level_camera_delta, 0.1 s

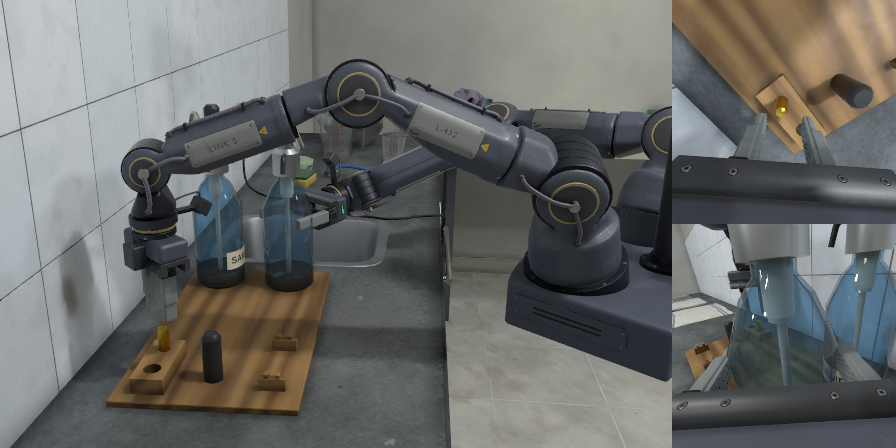R -102 435 1301, -70 3 -72, -72 1 70, 95. L -267 477 993, 0 100 0, 68 0 -74, 38. Base. Camera 587, 0 33 95, 100 0 0

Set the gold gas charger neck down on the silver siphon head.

R501507500501499500485 L499512503500499500500 B500500500
